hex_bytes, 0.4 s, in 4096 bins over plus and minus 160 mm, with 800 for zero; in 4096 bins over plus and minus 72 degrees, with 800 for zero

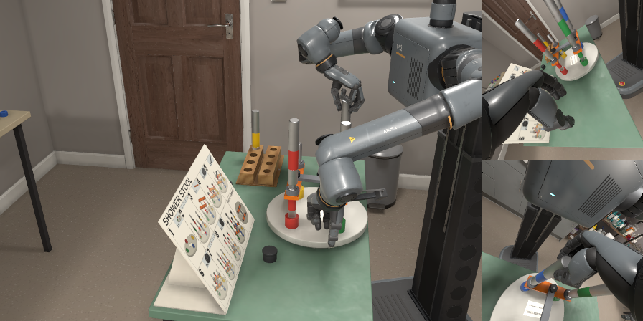R 303 557 1411, 2 100 1, 94 -2 -35, 20, tips 17 28 123, 25 65 125, 6 64 123, -14 43 56. L 182 684 950, 0 100 0, 16 0 -99, 49, tips 17 -14 124, 26 -79 125, 6 -80 124, -13 -41 67. Base. Camera 916, -1 46 89, 100 3 0

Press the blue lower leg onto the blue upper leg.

802804864800800800F388068587C27F37E17F38007C97E68008008008008008008008008007E1800800800800800800800800800800800800800800800
